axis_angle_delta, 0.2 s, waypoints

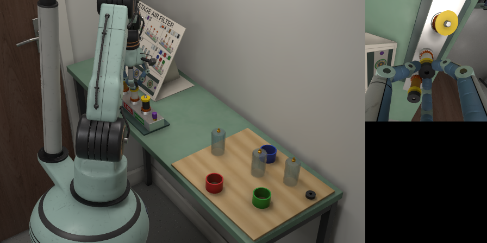R 302 409 971, 0 -1 -100, -99 16 0, 23, tips 0 -19 146, 17 9 147, -17 12 146. Base. Camera -465 -1045 1991, 45 67 -59, 83 -56 -1

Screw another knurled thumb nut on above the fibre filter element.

position: -0.1 0.1 -0.1; rotation: 0.00 0.00 -1.00 28.0; gripper: 0.8; thumb: 0.0 1.2 -0.5; index: -1.7 -0.8 -0.9; middle: 1.5 -1.1 -0.9
base: 0.0 0.0 0.0
